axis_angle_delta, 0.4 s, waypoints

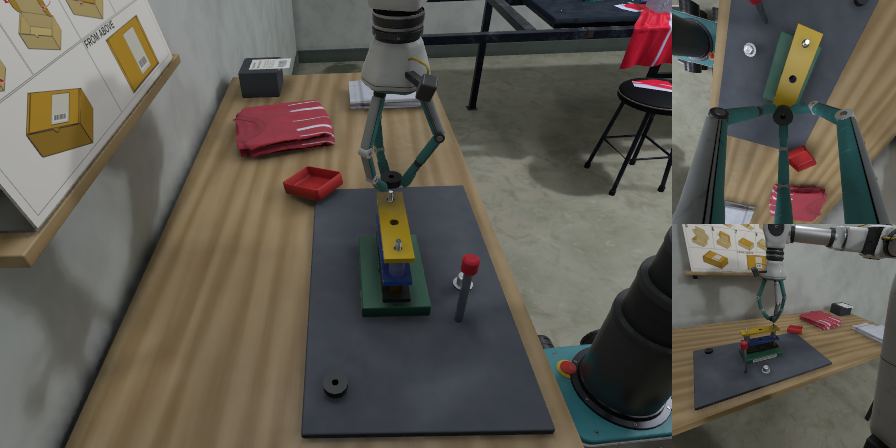R 514 -68 168, 0 0 -100, 96 -27 0, 25, tips 0 -19 199, 16 9 199, -17 9 199. Camera 626 473 542, -4 -77 -64, -100 8 -4

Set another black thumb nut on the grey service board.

position: 6.0 8.1 0.8; rotation: 0.00 0.01 -1.00 57.3; gripper: 1.1; thumb: 0.0 1.1 -0.4; index: -1.3 -0.8 -0.5; middle: 1.5 -1.1 -0.6
